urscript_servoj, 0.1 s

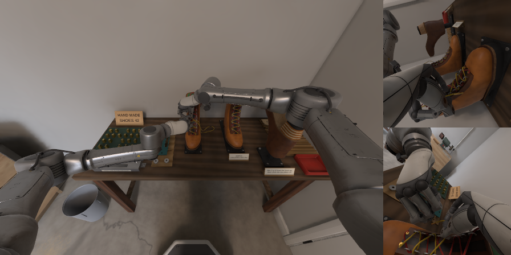R joints 82 39 -77 90 89 -41 -18, 718 32 174, 21 4 -98, 13 99 7, 0, tips 18 44 123, 20 57 125, 7 49 67, -11 46 60. L joints 48 48 -70 112 -18 -30 12, 679 47 165, 93 -5 -36, 1 99 -10, 5, tips 17 -36 122, 18 -67 124, 7 -47 80, -11 -44 71. Torso joints 672. Base. Head 0 42. Camera 140 1 617, 74 0 -67, 0 -100 0
servoj([1.4323, 0.6727, -1.3494, 1.5767, 1.5583, -0.7204, -0.3223]) # right
rq_move(255) # right
set_thumb([0.018, 0.044, 0.123]) # right
set_index([0.020, 0.057, 0.125]) # right
set_middle([0.007, 0.049, 0.067]) # right
set_ring([-0.011, 0.046, 0.060]) # right
servoj([0.8310, 0.8464, -1.2246, 1.9483, -0.3063, -0.5298, 0.2034]) # left
rq_move(243) # left
set_thumb([0.017, -0.036, 0.122]) # left
set_index([0.018, -0.067, 0.124]) # left
set_middle([0.007, -0.047, 0.080]) # left
set_ring([-0.011, -0.044, 0.071]) # left
set_torso([0.672])
set_base([0.000, 0.000, 0.0000])
set_head([0.0001, 0.7322])

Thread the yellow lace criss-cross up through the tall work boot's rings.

servoj([1.4492, 0.6336, -1.3118, 1.4852, 1.7194, -0.8312, -0.5330]) # right
set_thumb([0.019, 0.052, 0.120]) # right
set_index([0.021, 0.049, 0.121]) # right
set_middle([0.007, 0.048, 0.068]) # right
set_ring([-0.011, 0.045, 0.061]) # right
servoj([0.8822, 0.8518, -1.2840, 1.9315, -0.3163, -0.5048, 0.1372]) # left
rq_move(242) # left
set_thumb([0.018, -0.036, 0.122]) # left
set_index([0.018, -0.067, 0.123]) # left
set_ring([-0.011, -0.044, 0.070]) # left
set_base([0.000, 0.000, -0.0001])
